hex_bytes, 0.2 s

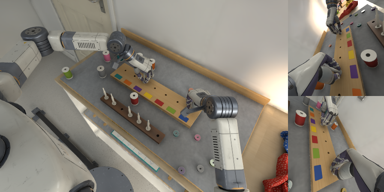R 194 620 365, 3 100 6, -19 -6 98, 4, tips 14 37 125, 24 57 126, 6 55 124, -10 41 60, -21 41 54. L -9 620 526, 6 100 1, -97 6 24, 5, tips 14 -36 125, 24 -56 126, 7 -55 125, -10 -42 59, -22 -40 54. Camera 672, -1 82 57, 100 2 0

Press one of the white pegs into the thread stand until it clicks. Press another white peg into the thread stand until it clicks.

7FC8057A5800800800DF87FF7DD80380381C8038008178008008008008008008007F97FB7A3800800800E067FE8178037FF7F18028007F1800800800800800800800
